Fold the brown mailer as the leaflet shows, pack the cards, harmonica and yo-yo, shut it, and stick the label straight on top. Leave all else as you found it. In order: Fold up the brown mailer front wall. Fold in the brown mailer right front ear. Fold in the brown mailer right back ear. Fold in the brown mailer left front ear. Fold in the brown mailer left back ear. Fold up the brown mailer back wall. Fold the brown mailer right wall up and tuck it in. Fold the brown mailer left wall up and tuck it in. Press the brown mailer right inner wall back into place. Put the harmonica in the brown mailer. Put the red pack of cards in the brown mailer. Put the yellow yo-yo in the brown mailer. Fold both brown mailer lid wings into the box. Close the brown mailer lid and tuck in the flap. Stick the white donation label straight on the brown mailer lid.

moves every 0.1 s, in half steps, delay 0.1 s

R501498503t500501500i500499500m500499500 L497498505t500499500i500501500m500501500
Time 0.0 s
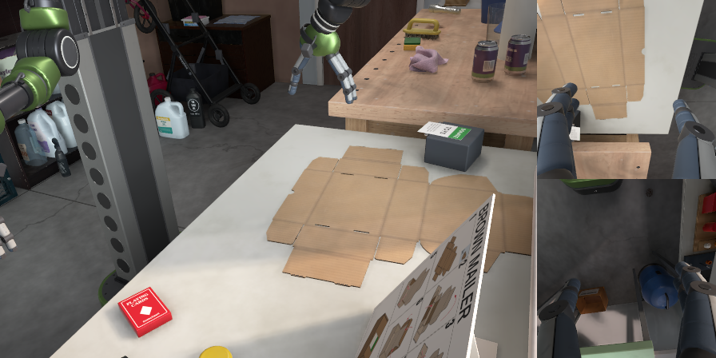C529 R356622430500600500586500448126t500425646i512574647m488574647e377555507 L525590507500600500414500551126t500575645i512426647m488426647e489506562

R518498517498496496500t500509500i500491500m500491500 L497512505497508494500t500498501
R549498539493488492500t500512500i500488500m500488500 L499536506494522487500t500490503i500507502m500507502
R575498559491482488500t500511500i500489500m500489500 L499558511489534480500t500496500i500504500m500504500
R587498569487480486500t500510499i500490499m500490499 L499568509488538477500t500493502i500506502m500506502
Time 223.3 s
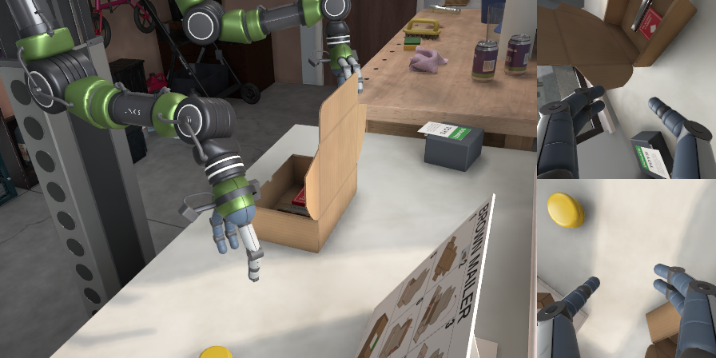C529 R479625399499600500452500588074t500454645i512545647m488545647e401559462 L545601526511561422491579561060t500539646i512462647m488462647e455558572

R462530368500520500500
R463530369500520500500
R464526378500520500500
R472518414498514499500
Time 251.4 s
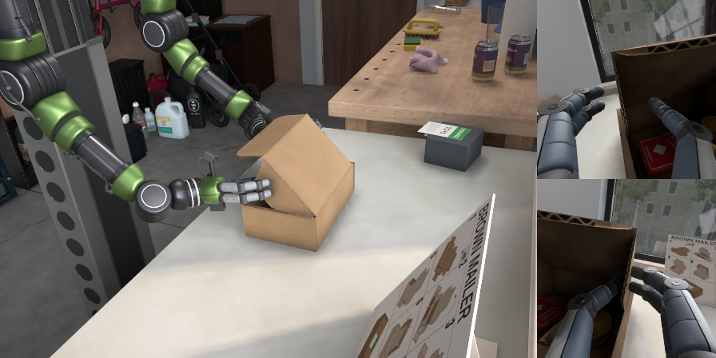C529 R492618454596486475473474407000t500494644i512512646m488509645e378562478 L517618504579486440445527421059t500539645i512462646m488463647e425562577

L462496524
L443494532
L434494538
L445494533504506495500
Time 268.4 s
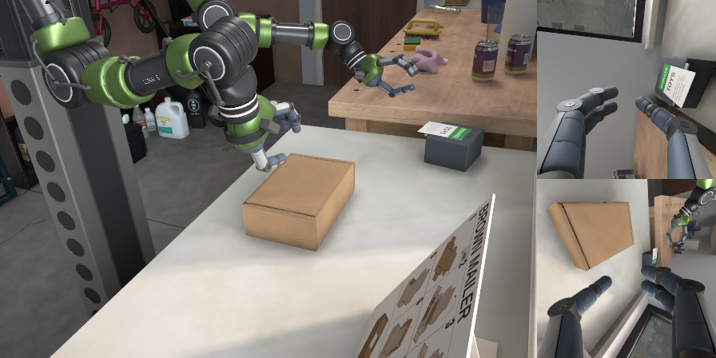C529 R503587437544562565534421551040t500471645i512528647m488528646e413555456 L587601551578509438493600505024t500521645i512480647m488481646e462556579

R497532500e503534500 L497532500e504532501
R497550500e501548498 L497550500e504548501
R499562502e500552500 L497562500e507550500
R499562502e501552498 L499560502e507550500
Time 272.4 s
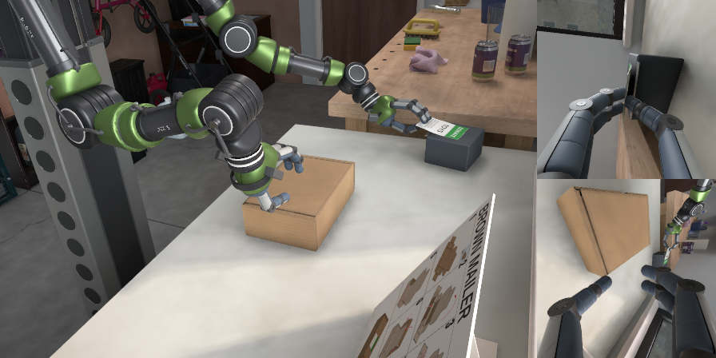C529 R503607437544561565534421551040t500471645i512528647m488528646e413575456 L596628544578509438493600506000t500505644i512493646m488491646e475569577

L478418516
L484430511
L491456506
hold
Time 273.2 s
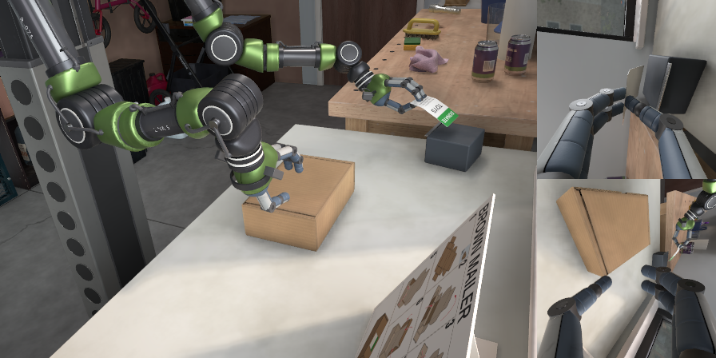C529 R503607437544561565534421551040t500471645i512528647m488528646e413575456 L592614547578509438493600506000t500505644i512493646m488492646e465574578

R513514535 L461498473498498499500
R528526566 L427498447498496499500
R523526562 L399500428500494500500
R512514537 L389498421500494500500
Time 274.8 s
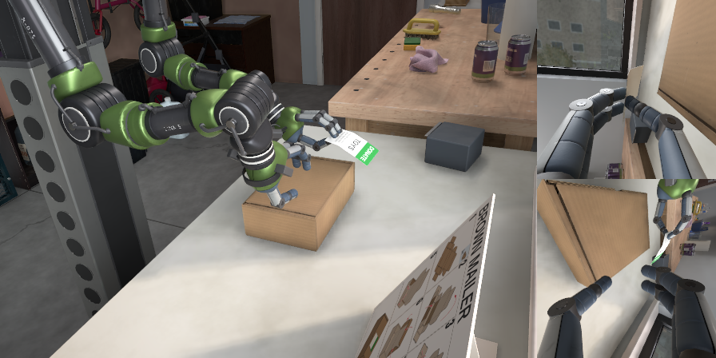C529 R507611447544561565534421551040t500471645i512528647m488528646e413576459 L526615498587509451493600505000t500505644i512493646m488492646e419581586

L389500421498494499500
L389500421500494500500
L389500421500492500500
L395502423
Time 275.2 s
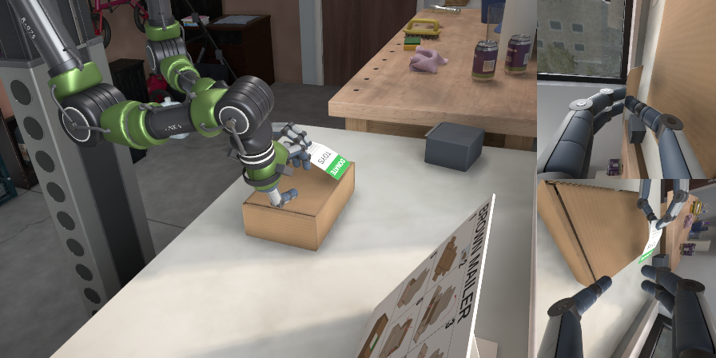C529 R507611447544561565534421551040t500471645i512528647m488528646e413576459 L508615485589509454493600505000t500505644i512493646m488492646e423581587

L425518446500496503500
L461538473504498508500
L486542495507500518500
L495536504511500526500
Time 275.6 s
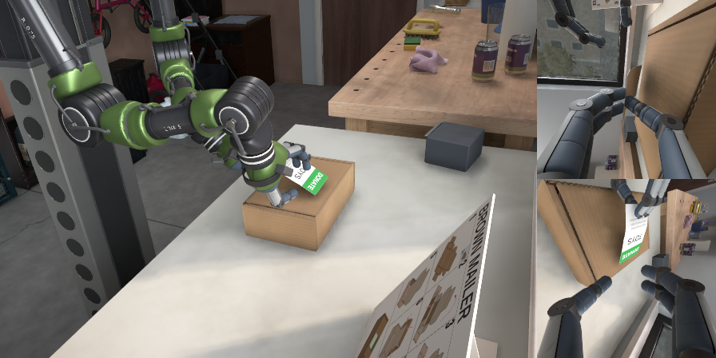C529 R507611446544561565534421551040t500471645i512528647m488528646e413576459 L498620478589513457489599506000t500505644i512493646m488492646e426582583

L496524505514500531500
L496522505518500536500t500492496i500511496m500510496
L499514502518500536500
L499510502516500535500
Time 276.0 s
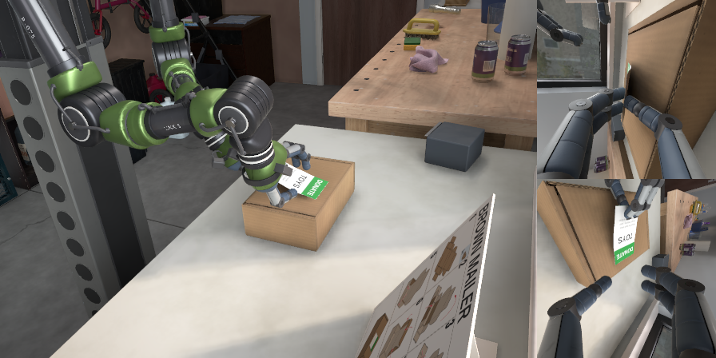C529 R507611447544561565534421551040t500471645i512528647m488528646e413576459 L498623478585531458472595514000t500504644i512492646m488491646e426582581

L499506502512500524500
hold
L498500503
hold
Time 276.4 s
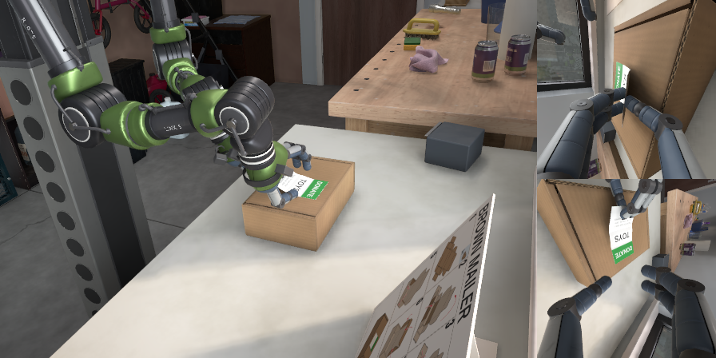C529 R507611446544561565534421551040t500471645i512528647m488528646e413576459 L498625478580545461460589520000t500504644i512493647m488491646e428582577

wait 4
R500498503
hold
hold
hold
R519506544
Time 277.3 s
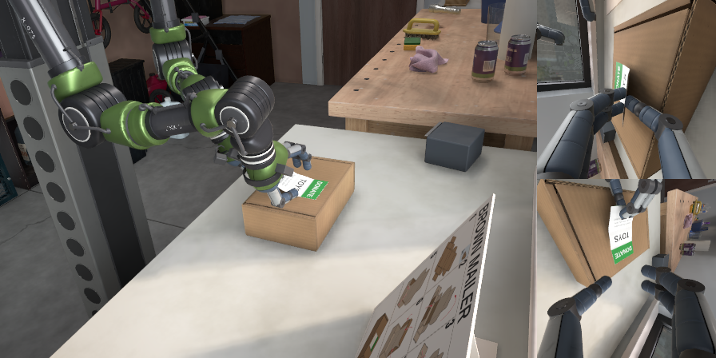C529 R507611447544561565534421551040t500471645i512528647m488528646e413576459 L498625478580545461460589520000t500505645i512493647m488492646e428582577

R539516585
R550526616
R549530615
R537538591
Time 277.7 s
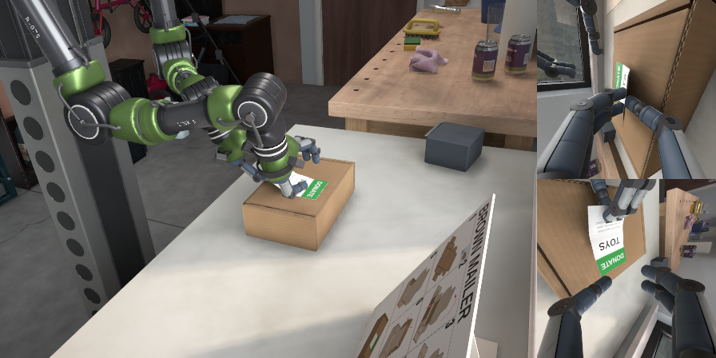C529 R514615462544562565534421551040t500471645i512528647m488528646e415576464 L498625478580545461460589520000t500505645i512493647m488492646e428582577

R526544562
R512548534
R504546515
R499534504
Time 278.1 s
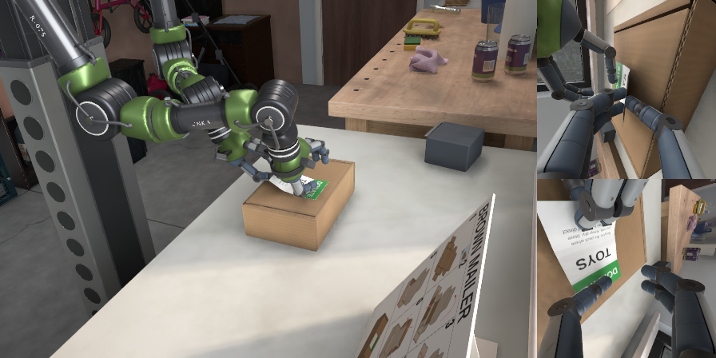C529 R518622470544561565534421551037t500473645i512528647m488528646e416576466 L498625478580545461460589520000t500505645i512493647m488492646e428582577

Lt500493497i500508497m500507497
Rt500492502 L499496502t500498499i500503499m500502499
Rt500489503 L502494501t500501500i500499500m500499500
Rt500487504 L503490500t500502500i500498500m500497500
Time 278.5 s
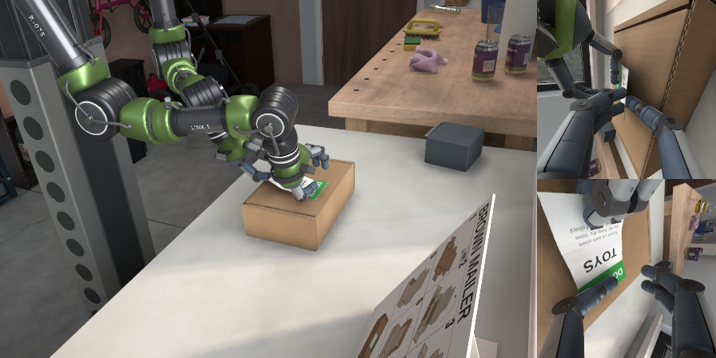C529 R518624470544562565534421551031t500480643i512528647m488528646e416575466 L497624478580545461460589520000t500506645i512492647m488492646e428582577

Rt500485504 L503490500t500503500i500497500m500496500
Rt500483504 L503490500t500504500i500496500m500495500
Rt500482504 L500490500t500515500i500489500m500488501
Rt500481504 L498490503t500522500i500484500m500484501
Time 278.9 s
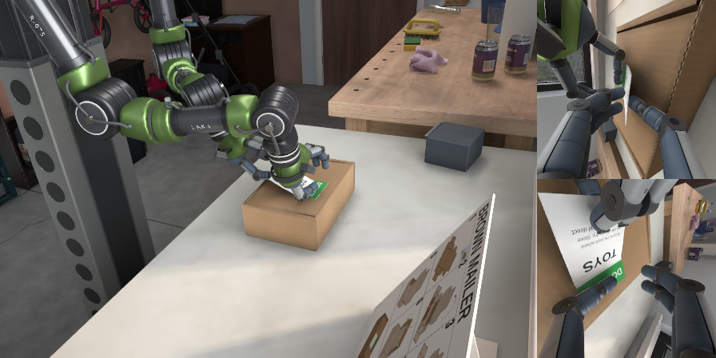C529 R518624470544562565534421551033t500478644i512528647m488528646e416575466 L498623478580545461460589520010t500513645i512487647m488486646e428582576

Rt500480503 L495492504t500522499i500487500m500489501
Rt500479503 L491494506t500516498m500494500
Rt500478503 L486498509
Rt500477503 L480500510
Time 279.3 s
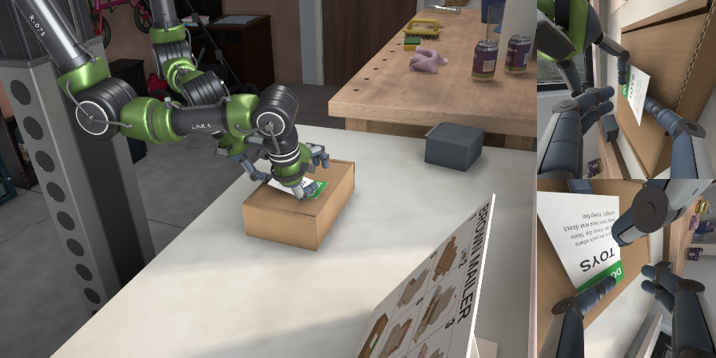C529 R518623470544562565535421551034t500477644i512528647m488528646e416575466 L498621478581544461460590519039t500531645i512474647m488475647e428582576

Rt500476503 L478502513t500506499
Rt500474503 L475502513t500504500
Rt500473503 L474502515t500503500
Rt500472503 L474500515t500502500
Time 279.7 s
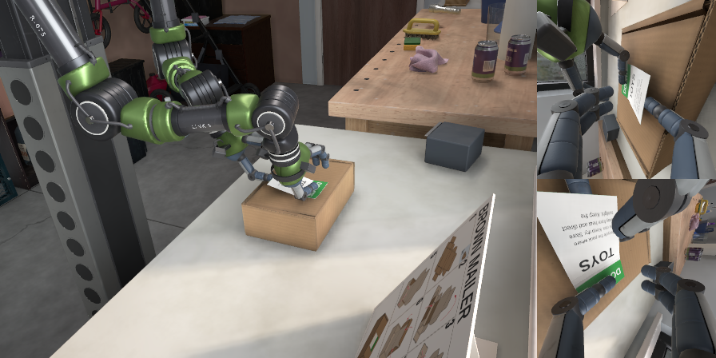C529 R518623470544562565535421551035t500476644i512528647m488528646e416576466 L497621478581543461461590519041t500532645i512474647m488474647e428582577

Rt500471502 L474500515t500501500
Rt500471502 L483498510t500501500
L492498504t500497500
Rt500472501 L493498502t500495501
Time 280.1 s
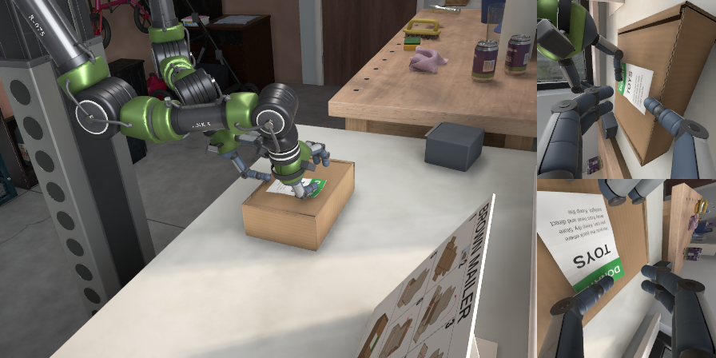C529 R518623470545562565534421551037t500474645i512528647m488528646e417575466 L493621481580545461460590520042t500533645i512474647m488474647e427582580

Rt500471501 L493498502
Lt500497500
Rt500470501
hold
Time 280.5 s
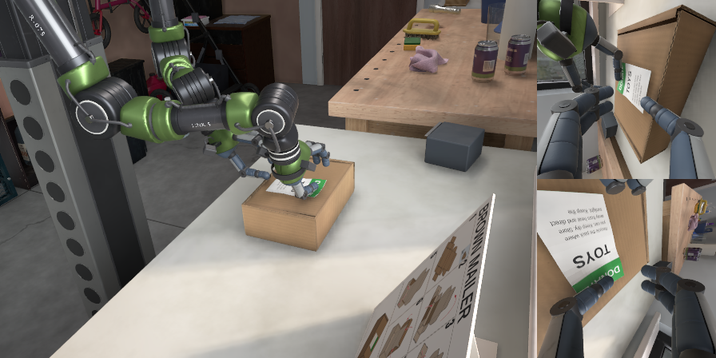C529 R518623470545562565534421551038t500473645i512528647m488528646e417575466 L492620481580545461460589520036t500528645i512474647m488474647e426582581

Rt500469500
hold
Rt500469500
Rt500469500
hold
Rt500469500 L504500498
Rt500468500
L504502498
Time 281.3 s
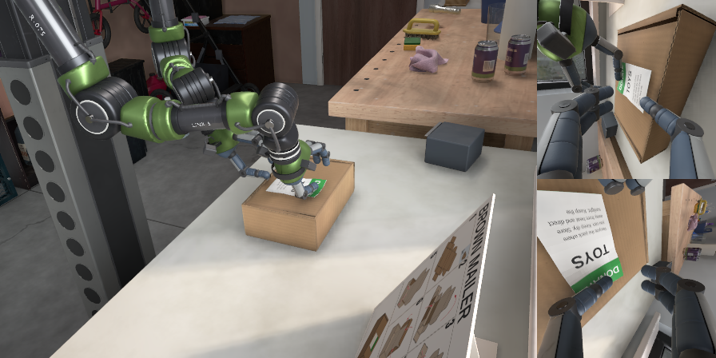C529 R518622471545561565534421551039t500472645i512528647m488528646e417575466 L492620481580545461460589520036t500527645i512474647m488474647e426582580

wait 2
L501500498
hold
L489490504
L465474516
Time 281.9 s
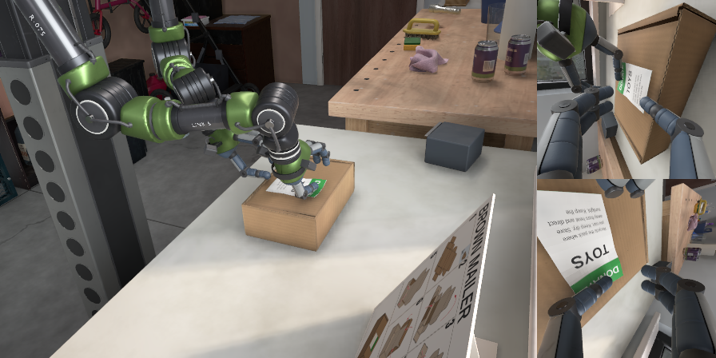C529 R518622471545561565534421551039t500472645i512528647m488528646e417575466 L492620481580545461460589520036t500527645i512474647m488474647e426582580

L473464539502504501500t500501500i500499500m500499500
L512466567502514501500
R494500498 L559472587502522501500
R494466498 L584476598500528503500
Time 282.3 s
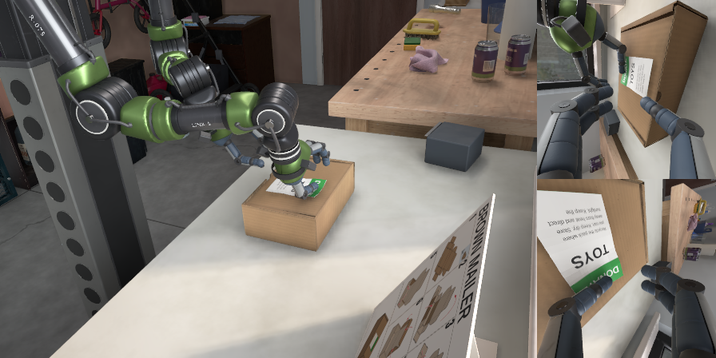C529 R519622471545561565534421551041t500470645i512528647m488528646e417575466 L492615491577546456461589523038t500528645i512473647m488473647e422581589

R486448505 L591476602502528501500
R474456515t500478500 L590474603502528501500
R459480527t500491500 L587472604503528500500
R451508531t500515501 L586472605503528500500
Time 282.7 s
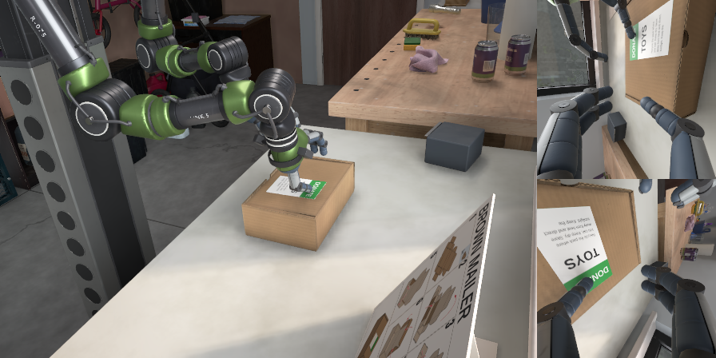C529 R517616472544562565535421551068t500443646i512528647m488528646e415576467 L506611505569547445463588529038t500528645i512473647m488473647e414580592

R456536525t500525500 L589474605503530500500
R475556514t500524499 L592474604502530501500
R489554504t500515499 L593476606503528502500
R497536500t500507499 L593476606503528502500
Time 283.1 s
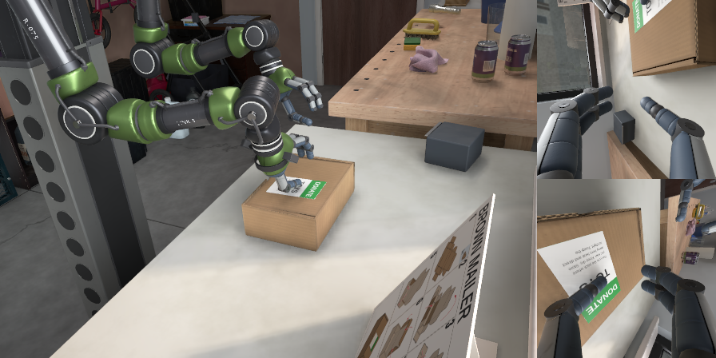C529 R510622476544561565534421551040t500471645i512528647m488528646e408578469 L523606525556549433469587537038t500528645i512473647m488473647e417581580

L575480587503522500500
L545488554503514500500
R499486504t500492502
R499452504t500490503
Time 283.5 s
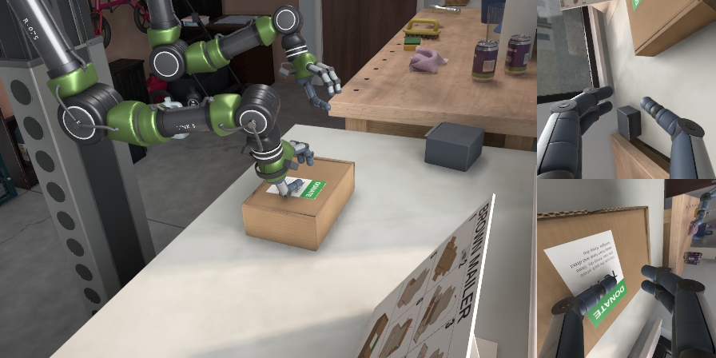C529 R510624476544562565534421551034t500477644i512528647m488528646e408578469 L533604536549550428473587541038t500528645i512473647m488473647e427582576

R490436507t500490502 L499498502500500500500
R473444512t500497500 L497498500
R456476519t500501500
R446510525t500503500
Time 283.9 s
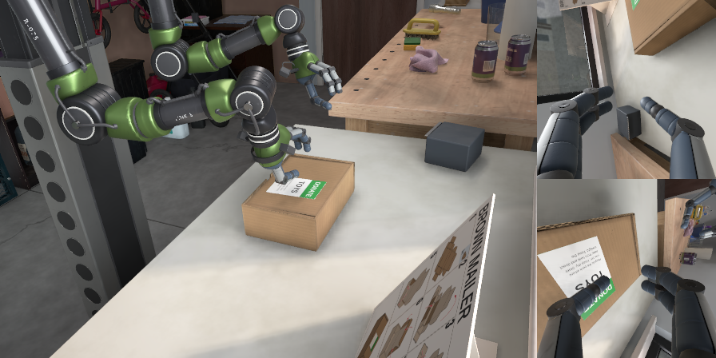C529 R507615478544562565534421551042t500469646i512528647m488528646e405579470 L533604536549550428472587541038t500528645i512473647m488473647e427582576

R454536521t500502500
R472556514
R488554506
R497536500
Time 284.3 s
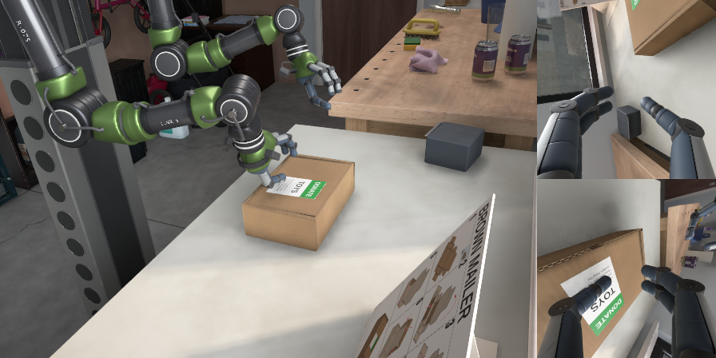C529 R501623480544561565534421551040t500471646i512528647m488528646e399581472 L533604536549550428473587541038t500528645i512473647m488473647e427582576

hold
hold
R499484502t500493501
R500446503t500491502
